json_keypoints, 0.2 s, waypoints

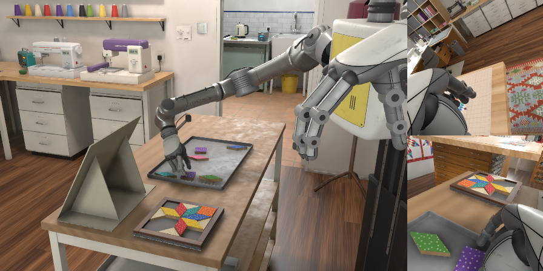R 516 -352 28, -45 13 -88, 28 96 0, 33, tips 14 17 124, 16 85 126, 7 47 80, -11 43 71. L 404 541 482, 0 0 -100, -100 0 0, 104, tips 9 10 133, 25 -112 135, 7 -113 135, -11 -113 131. Base. Camera 645 952 651, -13 -93 -35, -99 14 0
{"right": {"points": [569.7, -368.0, 133.6, 508.2, -377.5, 27.7, 523.1, -326.5, 27.8], "thumb": [13.9, 16.8, 124.4], "index": [15.8, 85.4, 126.1], "middle": [6.9, 46.9, 79.9], "ring": [-10.7, 43.4, 71.5]}, "left": {"points": [404.2, 540.8, 601.6, 342.1, 540.6, 481.7, 465.8, 540.6, 481.5], "thumb": [8.8, 9.9, 133.1], "index": [24.9, -112.5, 134.8], "middle": [6.5, -112.6, 135.3], "ring": [-11.4, -113.2, 131.3]}, "base": [0.0, 0.0, 0.000]}

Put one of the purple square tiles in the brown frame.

{"right": {"points": [569.0, -366.0, 124.1, 507.4, -375.4, 18.2, 522.4, -324.2, 18.3], "thumb": [13.7, 16.6, 124.0], "index": [15.8, 85.1, 125.7], "middle": [6.9, 47.1, 79.7], "ring": [-10.7, 43.3, 70.8]}, "left": {"points": [404.7, 540.7, 601.4, 342.5, 540.7, 481.6, 466.2, 540.7, 481.3]}}
